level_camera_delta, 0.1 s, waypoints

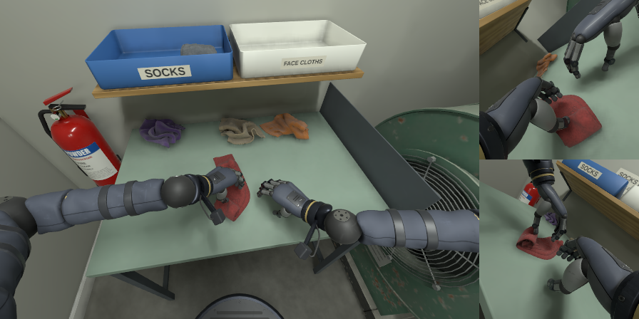R 90 541 296, -31 88 34, -60 -47 65, 56, tips 15 11 124, 21 82 125, 4 82 125, -12 83 122, -27 85 109. L -22 537 332, 17 97 18, -67 25 -70, 44, tips 15 -17 124, 21 -77 125, 4 -77 125, -12 -77 122, -28 -79 109. Base. Head 0 49. Camera 1399, 0 75 66, 100 0 0

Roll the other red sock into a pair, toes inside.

R500500501500500500499t500500500i500500500m500500500r500500500l500500500 L497500496498498502506t500505500i500495500m500495500r500495500l500495500 B500500500 E501499
